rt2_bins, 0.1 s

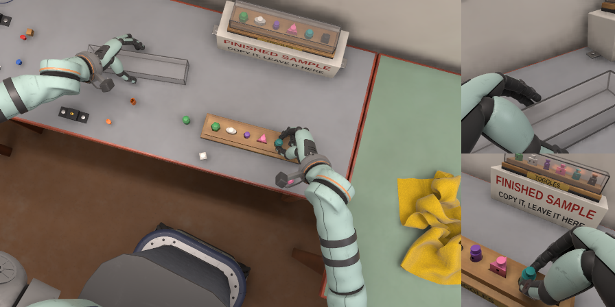R 539 -72 43, -10 50 -86, 98 20 0, 5, tips 13 26 104, 13 51 105, 6 38 55. L 559 303 33, 15 -49 -86, -96 -30 0, 66, tips 13 -1 104, 17 -79 105, 3 -80 105. Base. Camera 332 -52 1070, 13 7 -99, 45 -90 0

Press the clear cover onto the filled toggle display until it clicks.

0 128 128 127 128 128 128 255 128 128 128 128 128 128 128 128 128 128 128 128 128 128 128 43 128 128 128 128 128 128 128 128 128 128 128 128
